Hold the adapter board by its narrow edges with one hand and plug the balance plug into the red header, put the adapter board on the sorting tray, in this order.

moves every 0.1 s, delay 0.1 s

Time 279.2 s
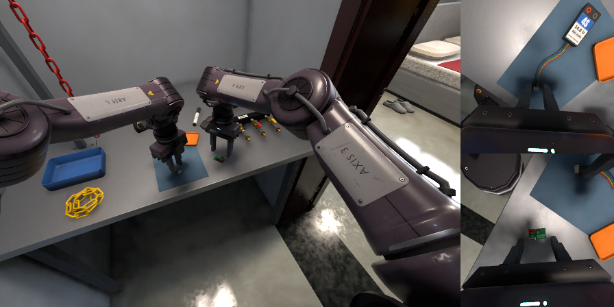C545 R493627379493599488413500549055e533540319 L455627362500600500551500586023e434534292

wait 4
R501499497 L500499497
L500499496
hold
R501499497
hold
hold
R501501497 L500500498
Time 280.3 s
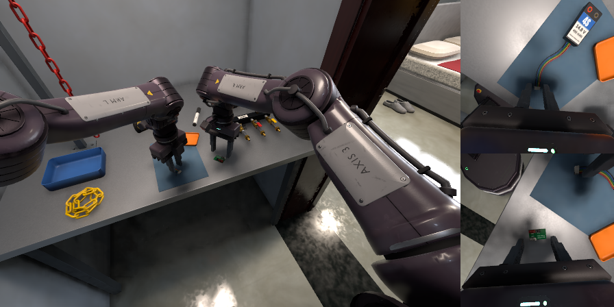C545 R493626378493599488413500549055e534540319 L455626362500600500551500586023e433534292

R501504497 L499502498
R501507498 L499505498501499500500
R500508499 L499508499
R500508498 L499508499
R500507497 L500507498
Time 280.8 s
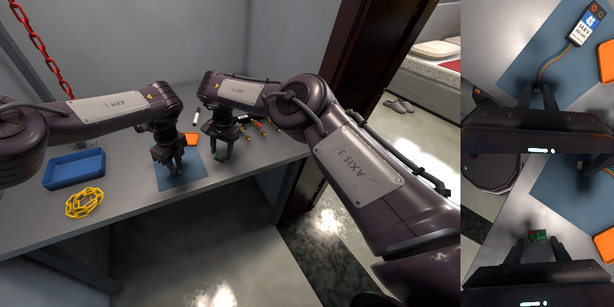C545 R493630379493599488413500549055e533542319 L455630362500600500550500586023e433536292

R501505497 L500504498
R501503497 L500503498
hold
hold
R501499498500500500473 L500499498500500500484
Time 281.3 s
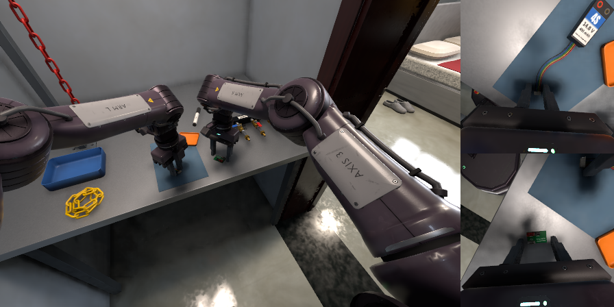C545 R493632379493599488413500549055e533543319 L455631362500600500551500586023e432537293

hold
hold
hold
hold
hold
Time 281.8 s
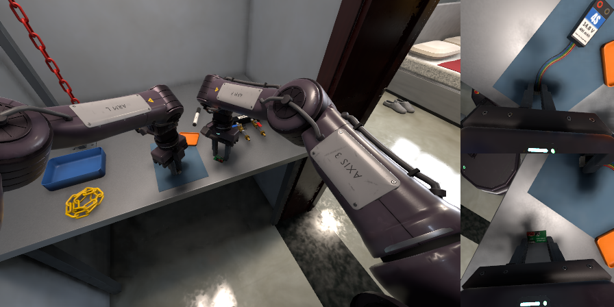C545 R493632379493599488413500549039e532544319 L455631362500600500551500586014e432537293

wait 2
R502497497 L500498499
R502494497 L500497499
R501490497 L499494499501501500500
R499487496500501500500 L499492500502503501500
R496487496500503500500 L498492501504508502500
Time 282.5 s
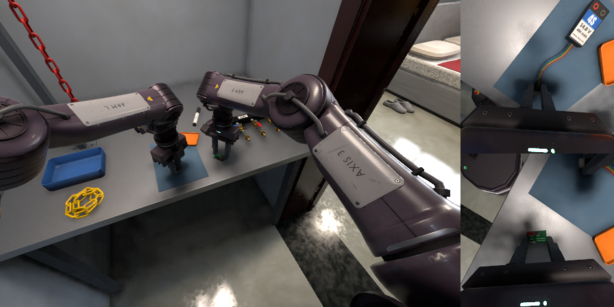C545 R493628379493599488413500550039e533541319 L455629362499600502552499585014e432535292

R494489496500504500500 L498493501507514504500
R492492495500506500500 L499494501511520506500
R489496494500508500500 L499495502514524507500e481492493
R488499494500509500500 L500496503515527507500e479494492
R487500494500509500500 L501496504515528507500
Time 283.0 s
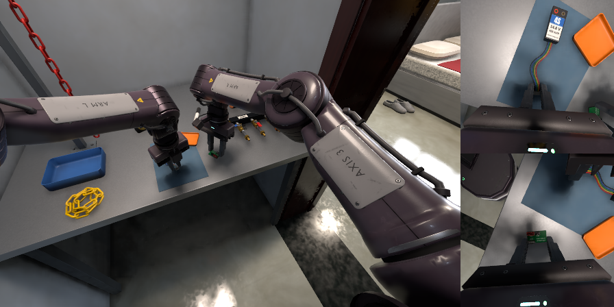C545 R488625378492599489420500560039e530541318 L454627364494597524581491557014e423529288

R487499495500510500500 L501496503516529508500
R488499495500510500500 L502496502516529508500e476499489
R488499494501509500500 L502495502516528507500e468511488
R488500494501509500500e492504497 L502496502516528506500e463518485
R488501494500509500500e489505496 L502496503516529502500e462517481
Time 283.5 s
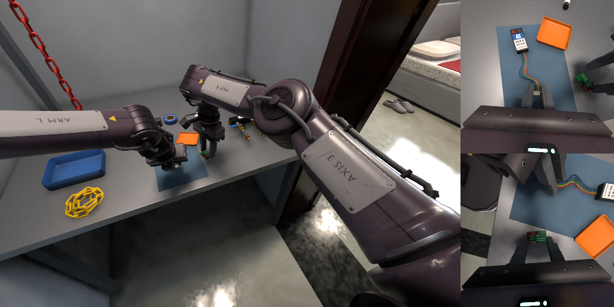C545 R480625376490599491432500574039e525543316 L455625366502584554600495504014e408529281

R488500494500509500500 L502497502516529498500e460521477
R488500494500509501500 L501497501515529494500e459529473
R488501495500509501500e491504496 L501497501515529491500e465532472
R488502495500510500500e489505495 L500497501515529489500
R488502495500509500500 L500497500515529489500
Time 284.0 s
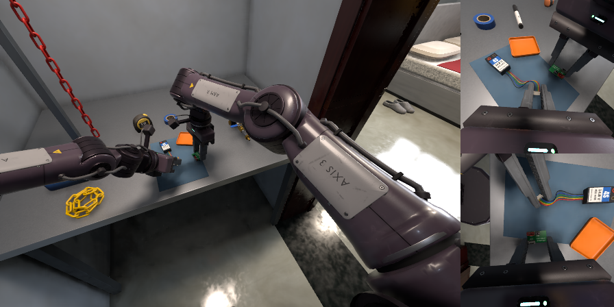C545 R473626375488599492446500584039e521545314 L456623368543564563586491451014e389542268

R489502495500509500500e489506495 L500496499515530489500
R489502494501509500500e493503496 L500496498515530489500
R490501495501509501500e492506495 L499497497514528490500
R489503494500508501500e491507494 L499497496512525491500
R488505494500506500500e490505495 L499498496509520492500
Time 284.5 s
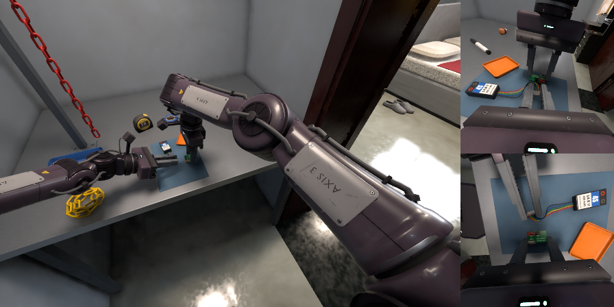C545 R465628374487599495461500592039e517547312 L455622367582537543548496412014e389555268

R487506493500504500500e490505494 L500500497507514494500
R488506492e491506494 L501501498504508497500
R491506493500501501500e491510495 L501502498
R493505494e493509495 L502502499
R495503495e495505497 L502503499
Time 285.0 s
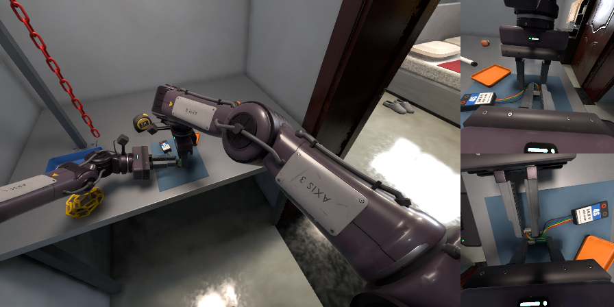C545 R458631371487599495465500594039e513548310 L454623366589530533535500406014e392561271

R498501495e497504497 L501502499
R499501496e497504499 L501501499
Re499502500
hold
hold
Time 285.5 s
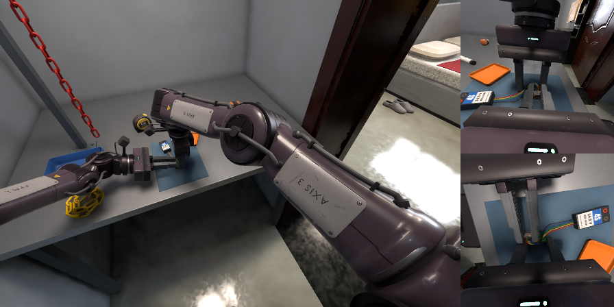C545 R457631371487599495465500594039e513548310 L454624366589530533535500406014e392561271

hold
hold
L501499500
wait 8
L501499500501501500500
L501500500502502501500
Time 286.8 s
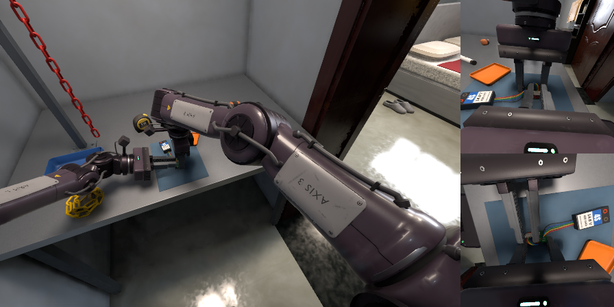C545 R457631371487599495465500594039e513548310 L454624367589530533535500406014e392562272

L502501500
L502501500
hold
L501500499
hold
hold
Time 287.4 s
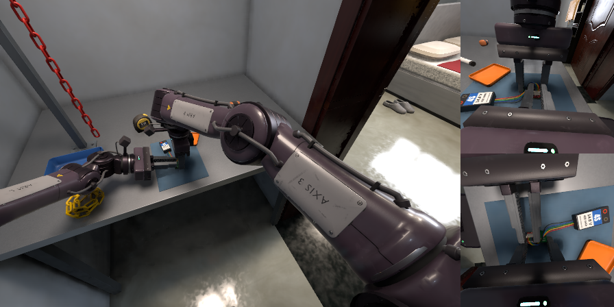C545 R457631371487599495465500594039e513548310 L455625367590530532533501406014e393562272

hold
L501500499500500500508
L501501499
hold
L500502499
hold
L499502499500500501508
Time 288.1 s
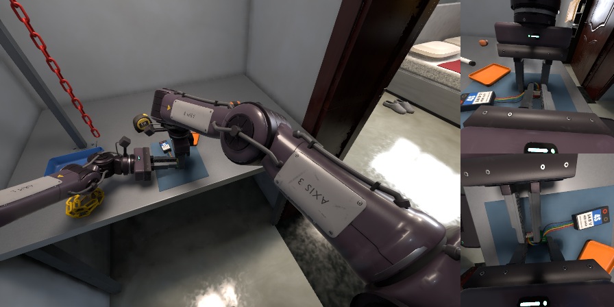C545 R457631371487599495465500594039e513548310 L455625367590530532533502406014e393563272

hold
L498502498
hold
hold
hold
